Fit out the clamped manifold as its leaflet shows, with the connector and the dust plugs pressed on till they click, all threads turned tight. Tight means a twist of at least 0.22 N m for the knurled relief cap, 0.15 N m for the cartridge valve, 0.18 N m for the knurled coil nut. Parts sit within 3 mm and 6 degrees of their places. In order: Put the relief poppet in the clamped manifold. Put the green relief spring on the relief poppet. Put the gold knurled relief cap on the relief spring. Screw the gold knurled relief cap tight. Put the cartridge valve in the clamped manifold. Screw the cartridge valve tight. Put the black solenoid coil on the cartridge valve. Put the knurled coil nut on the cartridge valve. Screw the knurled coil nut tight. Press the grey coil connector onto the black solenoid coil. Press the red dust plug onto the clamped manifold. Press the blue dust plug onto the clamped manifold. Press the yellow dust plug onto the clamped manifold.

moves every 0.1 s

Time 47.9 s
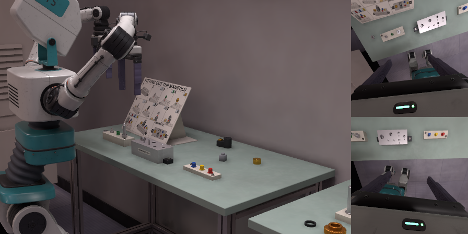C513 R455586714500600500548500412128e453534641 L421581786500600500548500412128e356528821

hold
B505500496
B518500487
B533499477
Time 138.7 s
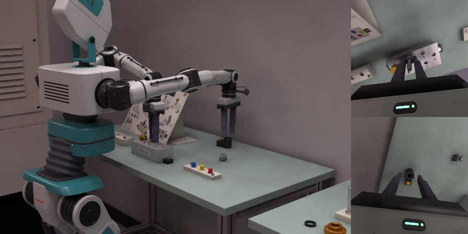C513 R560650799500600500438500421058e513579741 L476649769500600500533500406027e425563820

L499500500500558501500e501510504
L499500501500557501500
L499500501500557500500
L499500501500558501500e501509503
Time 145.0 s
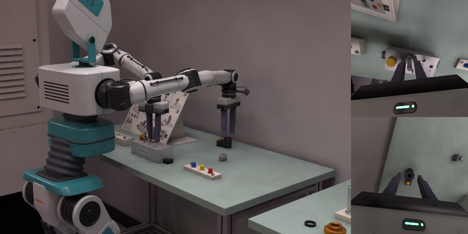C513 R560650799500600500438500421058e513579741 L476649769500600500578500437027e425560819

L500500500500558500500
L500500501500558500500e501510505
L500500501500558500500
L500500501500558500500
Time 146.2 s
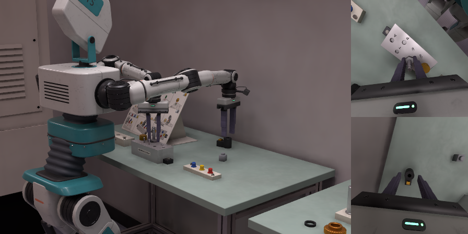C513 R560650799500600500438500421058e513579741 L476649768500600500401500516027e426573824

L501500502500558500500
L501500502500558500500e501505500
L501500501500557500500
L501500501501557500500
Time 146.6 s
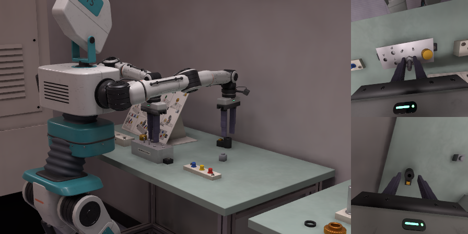C513 R560650799500600500438500421058e513579741 L476649768500600500448500586027e426576824

L501500501500558500500e501505500
L501500501500558500500
L501500501500558500500e500501500
L501500501500554500500
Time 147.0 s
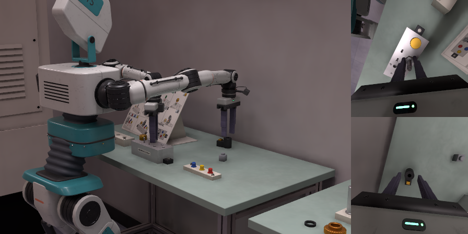C513 R560650799500600500438500421058e513579741 L476650768500600500533500595027e426578825

L501500501500534500500
L501500501500512500500
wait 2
L501500501500499500511
hold
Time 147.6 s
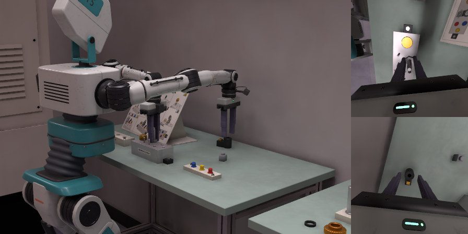C513 R560650799500600500438500421058e513579741 L476650769500600500560500580027e426579825

hold
hold
hold
L500500499500500500500
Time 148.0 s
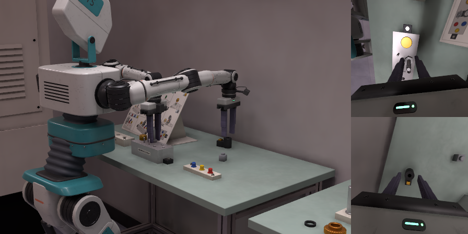C513 R560650799500600500438500421058e513579741 L476650769500600500559500581038e426579825

L500500499500487500500
L500500500500464500500
L500500500500448500500e500494499
L500500500500443500500
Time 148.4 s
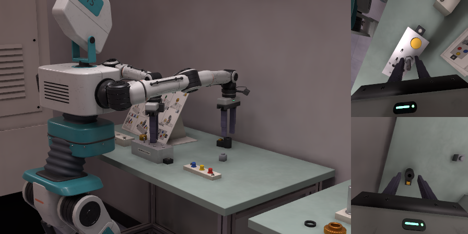C513 R560650799500600500438500421058e513579741 L476650769500600500507500600038e426578825

L500500499500442500500
L499500500500442500500e500494499
L500500500500442500500
L500500500500442500500
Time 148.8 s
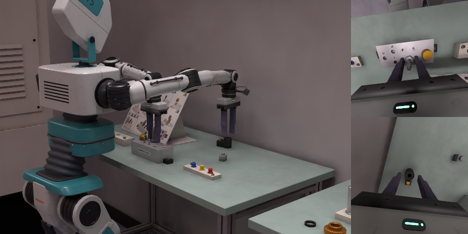C513 R560650799500600500438500421058e513579741 L476650769500600500428500569038e426576824

L500500500500442500500e500493498
L500500500501442500500
L500500500500442500500
L500500500500442500500e499493499
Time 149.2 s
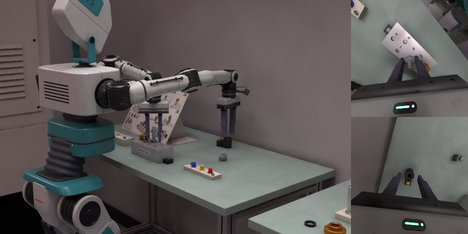C513 R560650799500600500438500421058e513579741 L476650769500600500401500489038e426573824

L500500500500442500500
L500500499500442500500e500492497
L500500500500442500500
L499500500500443500500e499490497
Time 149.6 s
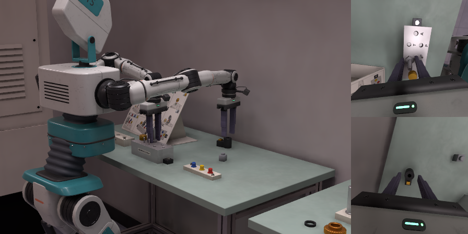C513 R560650799500600500438500421058e513579741 L476650769500600500445500417038e425570823

L500500500500443500500
L500499500500442500500e499489496
L500499500499442500500
L500500500499442500500e499489496
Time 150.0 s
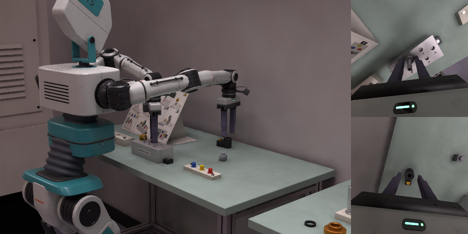C513 R560650799500600500438500421058e513579741 L476650769500600500528500404038e425565821

L500500500500442500500
L500500500500442500500
L500500500500442500500e498487494
L500500500500442500500
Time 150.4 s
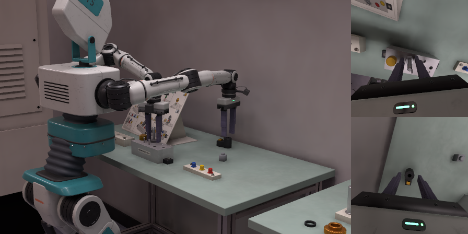C513 R560650799500600500438500421058e513579741 L476650769500600500592500460038e425560819

L500500500500455500463
L500500500500479500500
hold
hold
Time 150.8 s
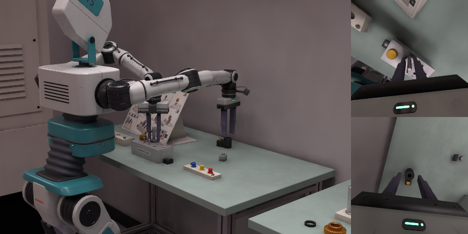C513 R560650799500600500438500421058e513579741 L476650769500600500599501489027e424558817

hold
hold
L500500500500512500500
L500500500500534500500e500505504
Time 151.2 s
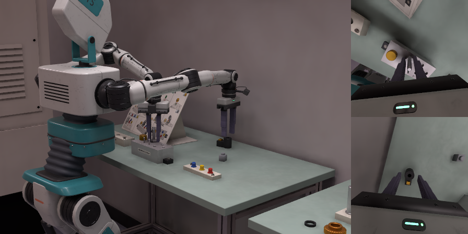C513 R560650799500600500438500421058e513579741 L476650769500600501597500475027e425559818

L500500500499549500500
L500500500499553500500
L500500500500554500500e500510506
L500500500500555500500
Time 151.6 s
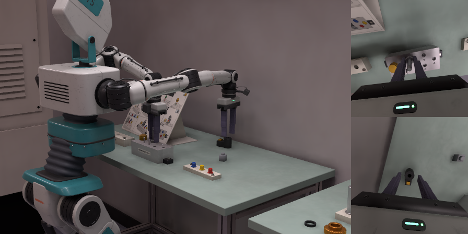C513 R560650799500600500438500421058e513579741 L476650769500600500549500413027e425563820

L500500500500555500500
L500500501500554500500e500509505
L500500501500554500500
L499500501500554500500
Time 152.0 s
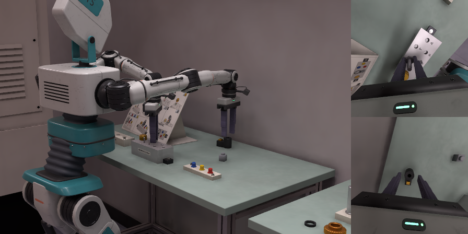C513 R560650799500600500438500421058e513579741 L476650768500600500470500405027e425568822

L499500501500554500500e500507503
L500500501500554501500
L500500501500555501500
L500500502500555500500e500507503
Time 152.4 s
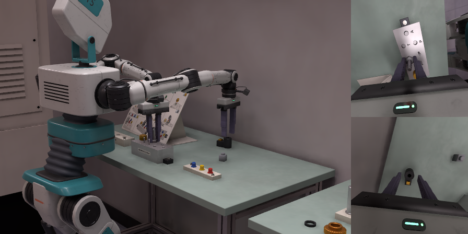C513 R560650799500600500438500421058e513579741 L476650768500600500410500457027e426572823

L500500502500554500500
L500500502500554500500
L500500502500554500500e500506502
L500500502500554500500
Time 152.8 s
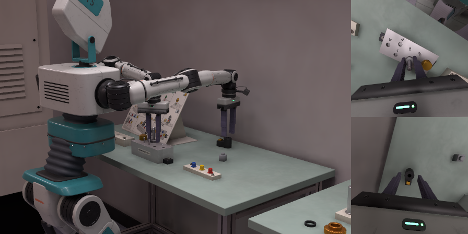C513 R560650799500600500438500421058e513579741 L476650768500600500407500537027e426574824

L501500502500554500500e500504501
L501500502500554500500
L501500502500542500500
L501500502500521500500
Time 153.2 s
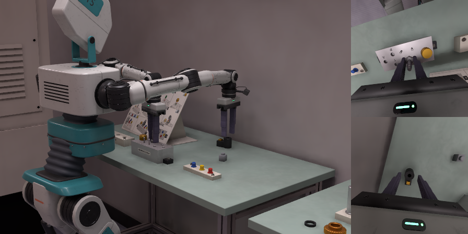C513 R560650799500600500438500421058e513579741 L476650768500600500449500586027e426577824

hold
L501500501501503500500
hold
hold
L501500501501502500510
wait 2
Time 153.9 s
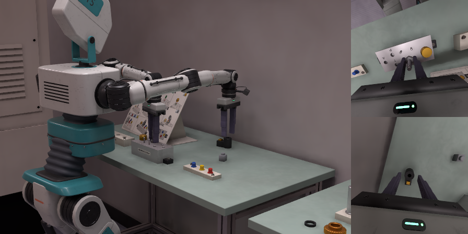C513 R560650799500600500438500421058e513579741 L476650768499600500450500587027e426577824

hold
hold
hold
L500500500500501500500
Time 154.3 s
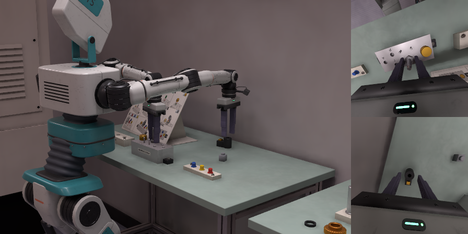C513 R560650799500600500438500421058e513579741 L476650769500600500451499587037e426577824

hold
hold
hold
R499505500500499500500 L499485500
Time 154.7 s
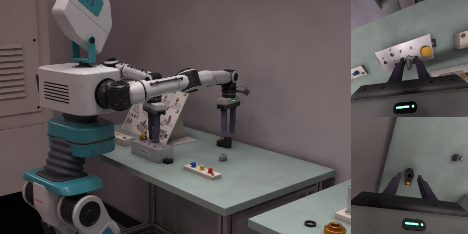C513 R560650799500600500438500421058e513579741 L476649769499600500452499588037e426577824

R499511501 L499469500e497483500
R500515501 L500460500e496476498
R500516501 L500460502
R500517500 L497465512500500500500
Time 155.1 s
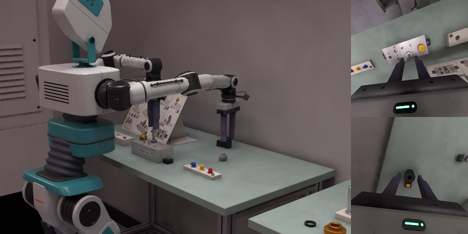C513 R560657799500600499439499421058e513582741 L476632770500600500452500588037e425569824

R500516500 L492473524
R500510501 L488487537
R500503500501500500460 L485500546
R500500500501500500460 L484506549e470505533
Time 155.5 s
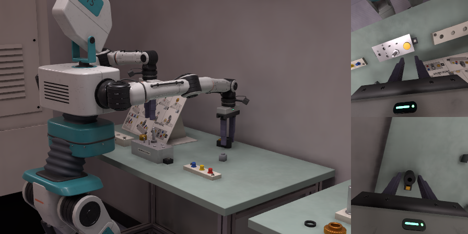C513 R560660799500600500439500421058e513584741 L471628787500600500452500588037e416567834

R500499500500500500460 L483507550e469504530
L484506550e469507527
L484506550e469508524
L484506550e469507521
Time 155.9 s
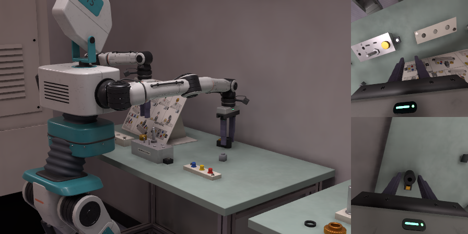C513 R560660799500600500439500421058e513584741 L464631809500600500452500588037e402570847

L484506550e468506519
L484506550e469506516
R500500500500500500460 L485506548e472506513
R500501500500500500490 L487505539
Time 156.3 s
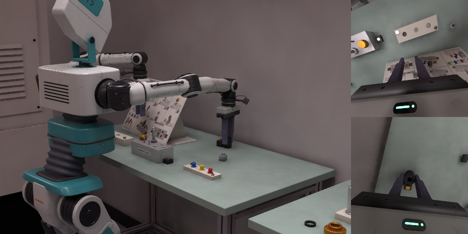C513 R560660799500600500439500421037e513584741 L457633830500600500452500588037e388573855

R500501500500500500490 L490504529
R500501500500500500490 L495502516
hold
hold
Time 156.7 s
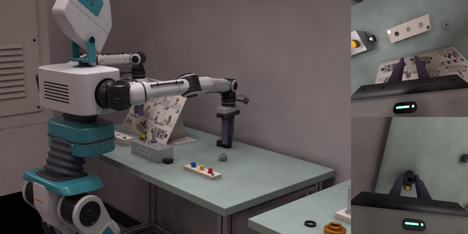C513 R560660799500600500439500421037e513584741 L456634836500600500452500588037e384574857

hold
hold
hold
R497486498500498500500
R492473496500496500500
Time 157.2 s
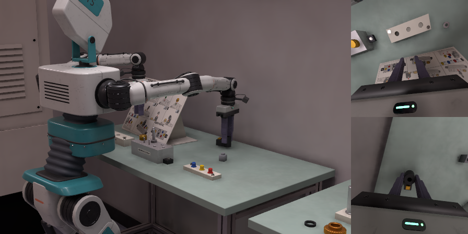C513 R559657799500600500441500420037e514583740 L456634836500600500452500588037e384574857

R482469493500492500500e510469475
R470475489500487500500
R463479486500483500500
R458479483500481501500
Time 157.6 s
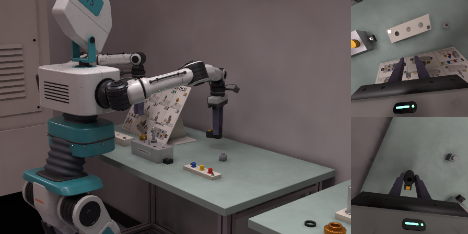C513 R546647794502600500459501409037e519570726 L456634836500600500452500588037e384574857

R454479482500480502500
R453479483500479501500
R454480483499479501500
R453480482499479501500e499486481
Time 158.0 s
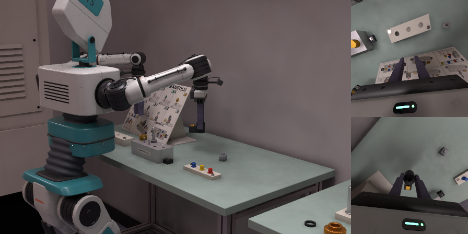C513 R525638787501600500489500401037e520562713 L456634836500600500452500588037e384574857

R453480482499479501500e497484483
R453480483499479501500
R454480483499478501500
R454480483500478501500
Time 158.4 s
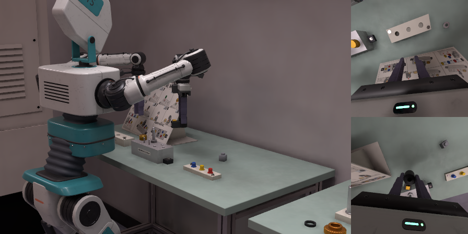C513 R505630779501600500521500402037e519556706 L456634836500600500452500588037e384574856

R454480482500479501500
R454479482499479501500e494487496
R453481483499479501500e493486499
R453483484500479501500e494488502
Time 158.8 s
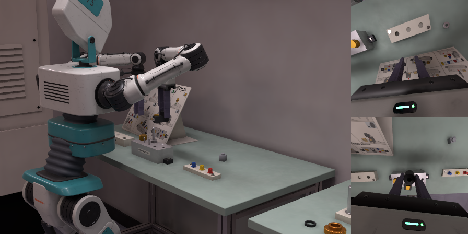C513 R485622772501600500550500413037e517551703 L456634836500600500452500588037e384574856

R462493486500482501500e496493504
R477510492499489501500e499499506
R489517497499495501500e502505506
R496511500
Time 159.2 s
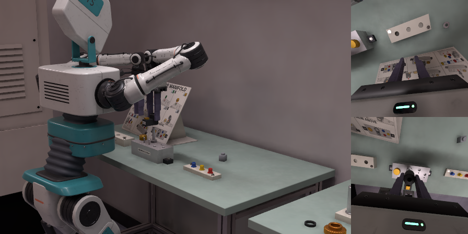C513 R476626768500600500562500422037e516550705 L456634836500600500452500588037e384574856

R499504500
R500502500
hold
hold
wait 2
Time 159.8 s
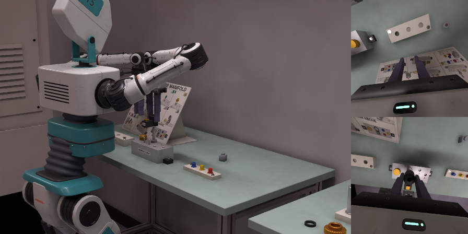C513 R476626769500600500562500422037e516551706 L456634836500600500452500588037e384574856

R499501500
R499504500500499500500
R499509500
R500514500
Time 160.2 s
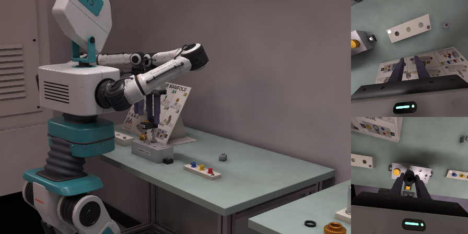C513 R476629769500600500563500422037e517552707 L456634836500600500452500588037e384574856

R500516500
R500516499
R499517500
R500517500e502505503
